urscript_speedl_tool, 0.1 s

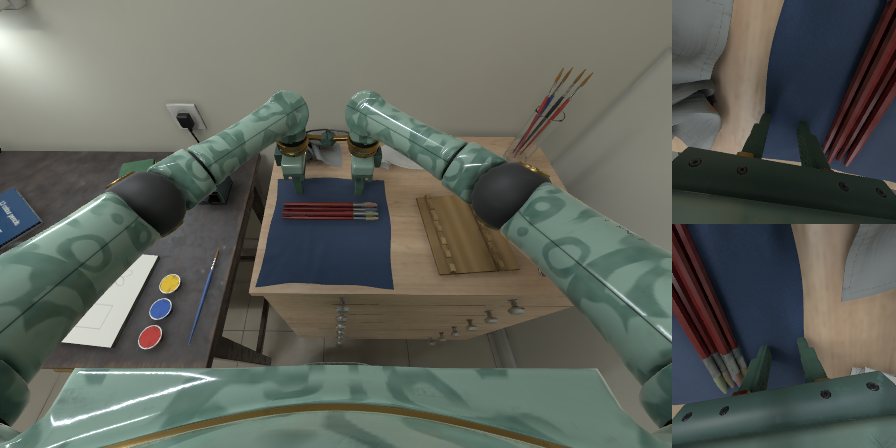R 59 505 439, 0 100 0, 1 0 100, 36. L -95 505 443, 0 100 1, -1 1 -100, 36. Base. Head 0 58. Camera 1339, 0 85 53, 100 0 0

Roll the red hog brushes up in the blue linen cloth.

speedl(in_tool([-0.001, -0.004, 0.002, 0.03, -0.01, 0.00]), a=5) # right
rq_move(181) # right
speedl(in_tool([0.001, 0.010, 0.001, 0.00, 0.00, 0.00]), a=5) # left
rq_move(181) # left
set_base([0.000, 0.000, 0.00])
set_head([0.00, 0.00])
